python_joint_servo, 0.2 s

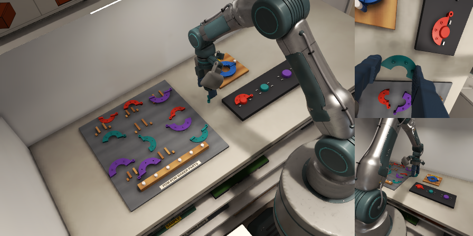R joints -3 36 98 4 58 -80, 548 40 76, -21 5 -98, -96 16 22, 66. Torso joints 145. Base. Camera -142 602 1074, 54 -31 -78, -60 -79 -11
arm.servo_j([-0.048, 0.635, 1.710, 0.071, 1.006, -1.401])
arm.gripper.move(0.066)
torso.move(0.145)
base.move(0.000, 0.000, 0.000)

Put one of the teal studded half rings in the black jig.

arm.servo_j([0.085, 0.564, 1.848, 0.124, 0.927, -1.204])
arm.gripper.move(0.063)
